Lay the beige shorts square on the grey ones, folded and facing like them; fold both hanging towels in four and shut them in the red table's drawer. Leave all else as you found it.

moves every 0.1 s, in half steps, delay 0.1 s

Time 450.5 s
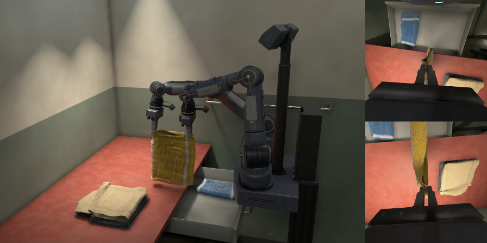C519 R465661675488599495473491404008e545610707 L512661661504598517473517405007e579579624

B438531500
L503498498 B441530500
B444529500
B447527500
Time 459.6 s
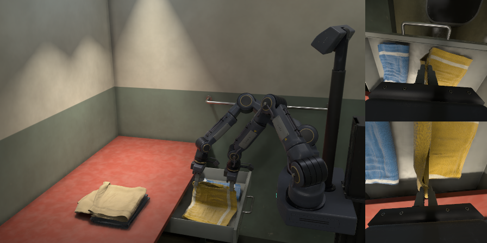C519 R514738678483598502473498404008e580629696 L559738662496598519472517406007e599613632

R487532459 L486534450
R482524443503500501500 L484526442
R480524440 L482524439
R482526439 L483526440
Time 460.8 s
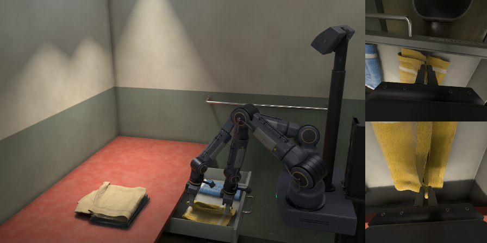C519 R506752655482598505472500404008e569641677 L552752639494598519472517406007e567618614

hold
hold
R499502494503500501500 L500504493502500499500
R497508488505500501500 L498510485503500498500
R497516479509500499500 L495516475506500499500
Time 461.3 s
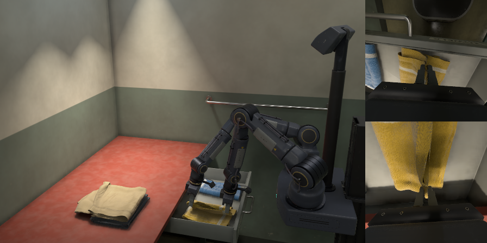C519 R506753655482598506472501404008e569642675 L551753638495598520472518406007e563619610

R494520474512502500500e489530462 L494520471508500498500
R493522472513502499500e490534457 L492522467508500498500
R495524475513502499500 L491522470508500498500
R498520480511500498500 L494520478506500499500
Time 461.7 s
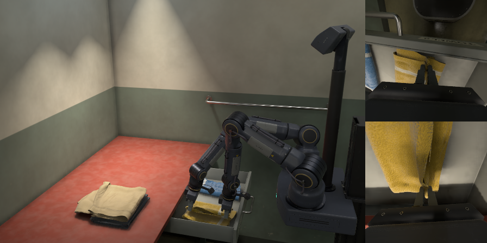C519 R505757649483597514472509405008e567648666 L549757632496597525472523407006e550626594

R497514488508500498500 L498514485504500500500
R499506494 L500506493
hold
hold
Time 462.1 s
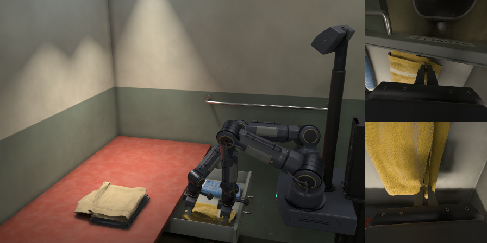C519 R504760647484597519472514405008e566652663 L548760629497596528472526408007e547629588

L502500499
R502498499501500502510 L501500497500500500511
R500496496 L500498493
R499494491500500500522 L501496490500500500523
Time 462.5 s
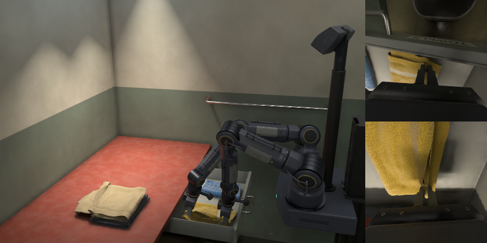C519 R504760647484597519471514405008e566651662 L548760629497596528472526408007e547629587

R499492487 L499494487
R499492487500500500511 L497494488500500500513
R499490487 L497492488
R498488489500500500504 L498490489500500500504
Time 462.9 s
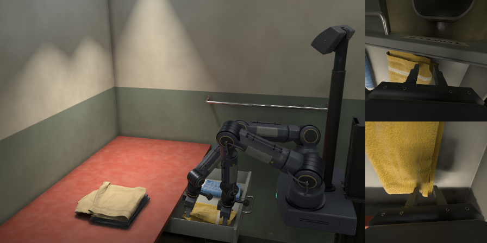C519 R503759644484597519471514405040e566651660 L548759626497596528472526408040e546628585

R501482490 L501484490
R502476492 L504478491
R505466492 L505466492
R508460493 L505460492
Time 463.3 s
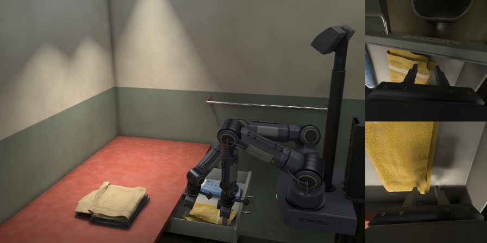C519 R503755642484597519471514405044e567648660 L548755624497596528472526408044e548623584

R507470496 L505472497
L503488498
hold
hold
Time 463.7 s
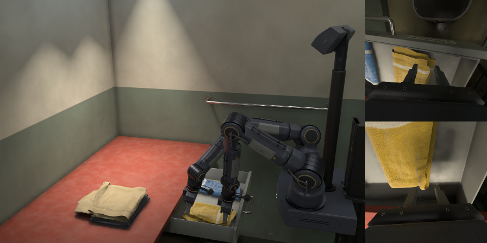C519 R504750641484597519472514405044e567645660 L548751623497596528472526408044e551619584

L503500501
hold
L501500502
L501500502
hold
L503500501
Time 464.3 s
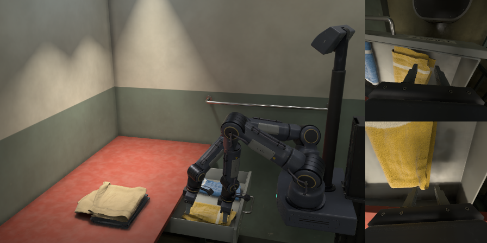C519 R504750641484597519471514405044e567645660 L548751624497596528472526408044e551620584

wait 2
R509486507498500501500 L504488502498500501500
R517470513494500501500 L507474503496500500500
R527454521489500502500 L509456507494500501500
R531442525487498501500 L510446508492500502500
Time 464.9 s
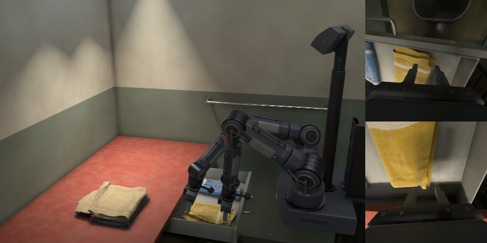C519 R506746643483597516471511405044e569637665 L549747624497596526472524407044e556613590

R533438527487498501500 L512442509492500502500e585440573
R534438529487500501500 L512442509492500502500
R535436528487500501500 L510440508492500502500
R534438526488498500500 L511444507490500503500
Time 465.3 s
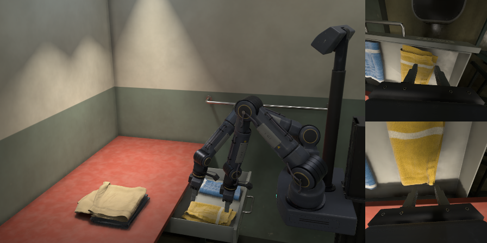C519 R512734649482598507472501404044e576624677 L551735626495598521472519406044e575602603

R528448523491498501500e531464552 L510454506
R521464515493500500500 L507468503495498503500
R511482507496500500500 L503484501
hold
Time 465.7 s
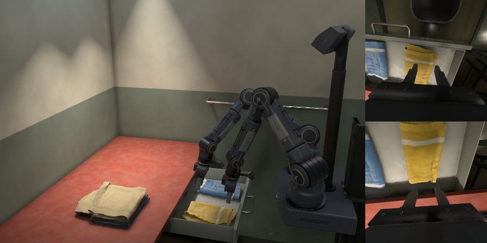C519 R517724653482598500473495404044e581617685 L552727627493598516472514405044e587597609

hold
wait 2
R502498499
L499498498
hold
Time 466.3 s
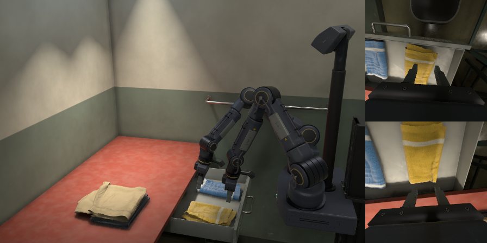C519 R518724654481598500473495404044e581617685 L552727627493598516472514405044e587597609

hold
hold
R509492511 L517500497
R514482524 L532502495497500499500
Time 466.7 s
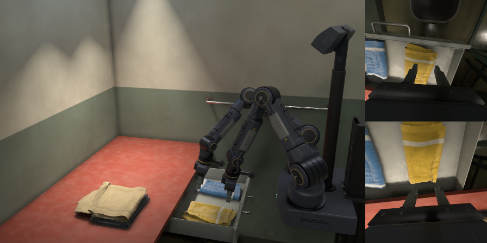C519 R518724654482598500473495404044e582617686 L553727627493598516472514405044e587597609

R524472539 L546506496494500501500
R531466549 L555510495492500502500
R535464551 L554512496494500501500
R535464551 L547514497494500501497
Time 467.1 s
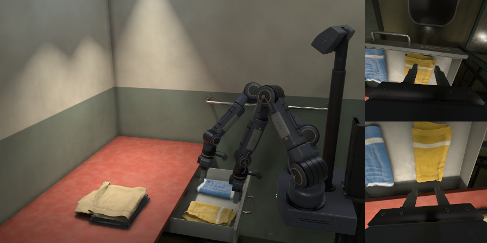C519 R524717664481598500473494404044e589610692 L563729626493599512472509404044e592596612

R538466552502500499500 L539518500495500503500
R541466553503500498500 L534522503495500503500
R542466552503500498500 L528524504495500503500
R542468552503500498500 L525528506496500505500
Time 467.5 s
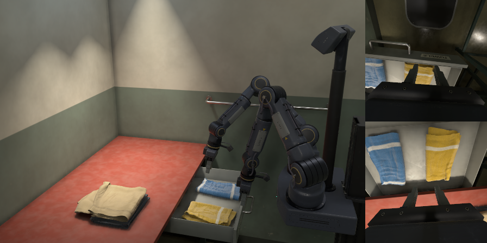C519 R532710675482598501473496404044e599604698 L570733627490599508472505404041e594599617

R546468549506502499500 L520534509496500505500
R548472546e551476519 L514538508496500505500
R554476540503500498500e552478520 L510542508496500505500
R557482533 L506546506
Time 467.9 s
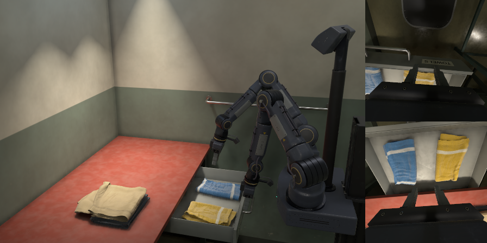C519 R542704685483598504473499404044e610598703 L573741629487599504472500404041e592606623

R561484529502500499500 L503556505500500504500
R562488526 L502560503
R553490519 L501554502502500503500e430560495
R542494512 L501540502e448548494
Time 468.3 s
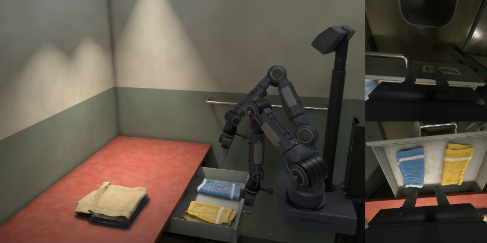C519 R554702691483598505473500404044e622593704 L574754630484599504472500404041e578618624

R524496505 L502522499501500502500
R509498499 L502506499
hold
hold
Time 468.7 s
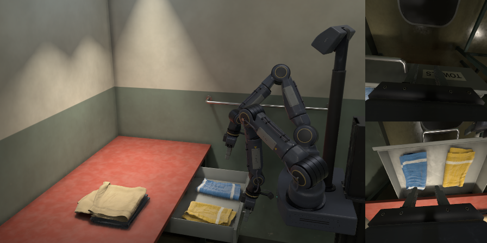C519 R557702692483598505473500404044e624592704 L574757630483598504472500404041e575621624

hold
hold
R500498496
L500498496
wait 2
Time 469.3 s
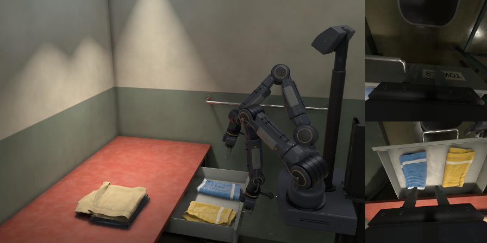C519 R557702692483598505473500404044e624592704 L574756630483599505472500404041e575621623

hold
L489500502502500503500
L478500506501500506500
L464500510502500508500
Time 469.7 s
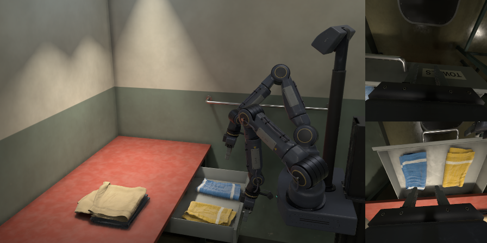C519 R557702692483598505473500404044e624592704 L571757631481598505472500404041e574621623

L452500513504500511500
L433500517505500516500
L422500521506498518500
L423500520506498518500
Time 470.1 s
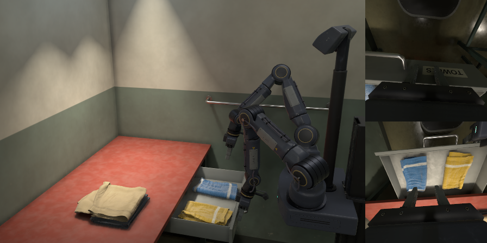C519 R557702692483598505473500404044e624592704 L563757633476597507472500404041e574622623

L425500519507498519500
L425500519505498520500
L425500519504498519500
L423500520505498520500
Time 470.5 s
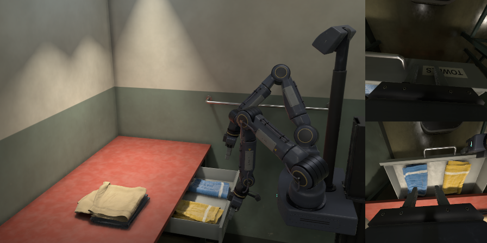C519 R557702692483598505473500404044e624592704 L552757637467594509472500404041e572624623

L423500520505498520500
L425500519506498522500
L425500519506498522500
L425500519505498520500
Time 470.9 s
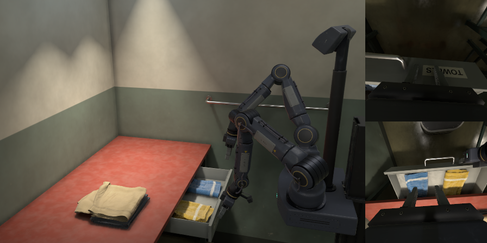C519 R557702692483598505473500404044e624592704 L540757640457589512472500404041e569627622

L422500518507498519500
L424500517505498520500
L427500518505498520500
L425500519505498520500
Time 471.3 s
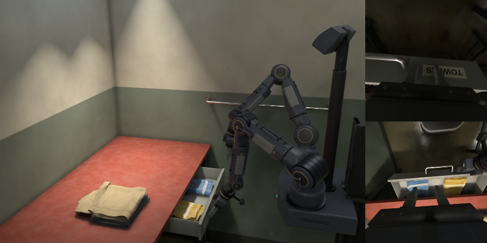C519 R557702692483598505473500404044e624592704 L528758643448584515472500404041e566631622

L427500518507498519500
L429500517507498519500
L426500516504498519500
L426500516504498519500
